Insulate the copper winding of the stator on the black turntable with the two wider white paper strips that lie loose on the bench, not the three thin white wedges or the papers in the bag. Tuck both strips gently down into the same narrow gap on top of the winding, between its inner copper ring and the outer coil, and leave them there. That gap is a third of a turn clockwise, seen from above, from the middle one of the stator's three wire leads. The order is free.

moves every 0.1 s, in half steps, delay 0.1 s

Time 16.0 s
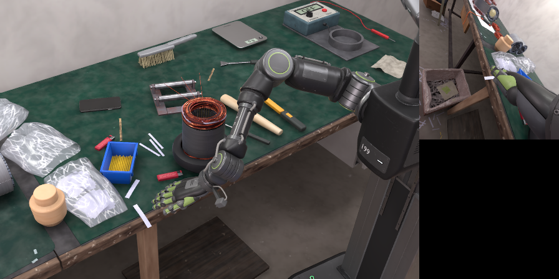C540 R488768484501600501402501521025t553594569i528631587m505640591r482632587l459613577e546684542

R509478465500538500500
R508480469500536500500
R506488479500524500500
R505494491
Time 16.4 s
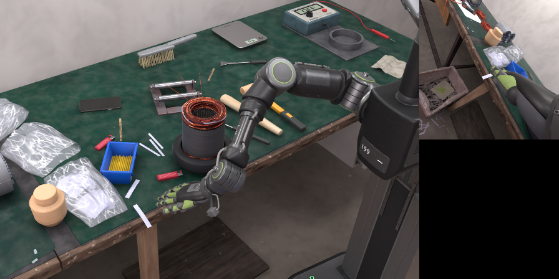C540 R490764478502600499411502545025t553594569i528631587m505640591r482632587l459613577e546685531

hold
hold
hold
Rt503498501i500499502m500499501
Rt514487508i496493508m499485512r500493507l500499501
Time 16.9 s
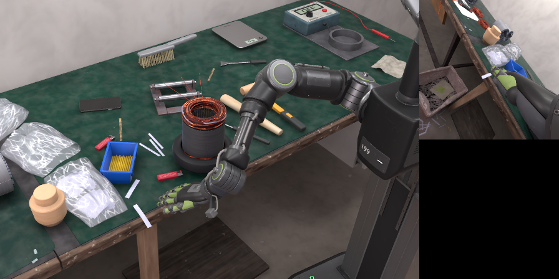C540 R490764477502600499412502547025t553594569i528631587m505640591r482632587l459613577e546685530

Rt518465523i492482515m499442518r502463519l501483512
Rt503442537i491474518m501417493r504427506l509450512
Rt470427539i493476514m502430470r506426474l514436489
Rt450435525m503465466r505452460l511451470
